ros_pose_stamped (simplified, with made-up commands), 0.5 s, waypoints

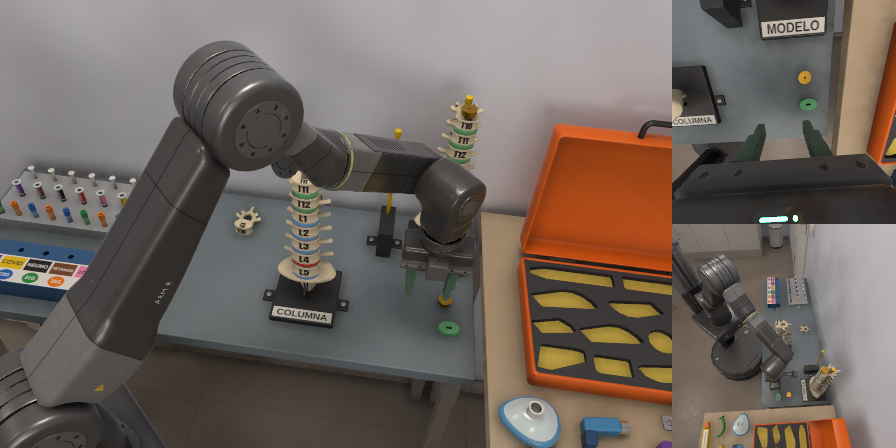R 640 -112 119, 0 0 -100, 67 -75 -1, 53. Base. Camera 110 -445 903, 47 50 -72, 75 -66 3
pose: {position: {x: 0.6404, y: -0.1125, z: 0.1186}, orientation: {x: -0.934, y: -0.357, z: 0.001, w: 0.003}}
gripper: {position: 0.0526}
base: {forward: 0.0000, left: 0.0000, turn_left: 0.000}

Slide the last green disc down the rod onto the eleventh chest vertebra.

pose: {position: {x: 0.6839, y: -0.1479, z: 0.0570}, orientation: {x: -0.932, y: -0.363, z: 0.001, w: -0.001}}
base: {forward: 0.0001, left: -0.0001, turn_left: 0.000}
